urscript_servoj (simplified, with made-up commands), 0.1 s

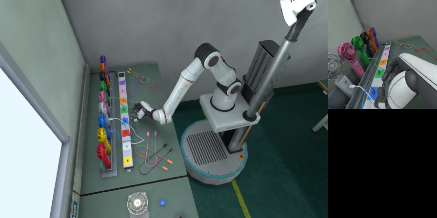R joints -14 31 119 104 -62 46, 695 -58 88, 77 -13 -62, -16 -99 0, 9, tips 24 45 155, 25 89 157, 9 61 105, -14 57 93, -30 55 85. Torso joints 479. Base. Camera 669 787 1137, -15 -62 -77, -97 24 -1
servoj([-0.2394, 0.5493, 2.0683, 1.8065, -1.0901, 0.8068])
rq_move(238)
set_thumb([0.024, 0.045, 0.155])
set_index([0.025, 0.089, 0.157])
set_middle([0.009, 0.061, 0.105])
set_ring([-0.014, 0.057, 0.093])
set_little([-0.030, 0.055, 0.085])
set_torso([0.479])
set_base([0.000, 0.000, 0.0000])

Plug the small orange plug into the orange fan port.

servoj([-0.2491, 0.5177, 2.0989, 1.8207, -1.0971, 0.8051])
rq_move(239)
set_index([0.024, 0.088, 0.157])
set_middle([0.009, 0.062, 0.105])
set_base([0.000, 0.000, 0.0002])
